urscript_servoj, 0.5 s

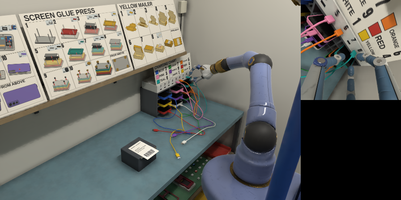R joints 68 53 29 66 44 37 -25, 630 -461 189, 85 3 -52, 26 -89 38, 34, tips 0 -25 147, 22 13 146, -22 13 146. Torso joints 460. Base. Camera -130 816 759, 59 -67 -45, -75 -66 0
servoj([1.1823, 0.9247, 0.4982, 1.1513, 0.7640, 0.6539, -0.4280])
rq_move(193)
set_thumb([0.000, -0.025, 0.147])
set_index([0.022, 0.013, 0.146])
set_middle([-0.022, 0.013, 0.146])
set_torso([0.460])
set_base([0.000, 0.000, 0.0000])

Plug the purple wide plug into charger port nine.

servoj([1.2152, 0.8660, 0.4996, 1.2197, 0.7610, 0.6583, -0.4413])
rq_move(208)
set_thumb([0.000, -0.020, 0.147])
set_index([0.018, 0.011, 0.146])
set_middle([-0.018, 0.011, 0.146])
set_base([0.000, 0.000, -0.0001])
